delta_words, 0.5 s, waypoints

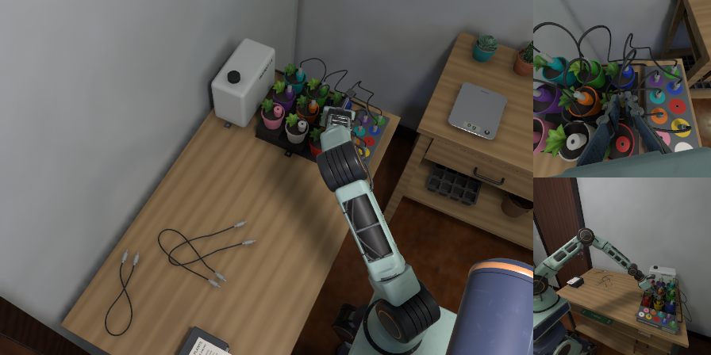R 244 1368 1021, 13 76 64, 98 0 -21, 12. Base. Camera 1511, 0 87 50, 100 0 0

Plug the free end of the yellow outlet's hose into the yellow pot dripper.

R down 16 tipaway 0 close 12 B500500500
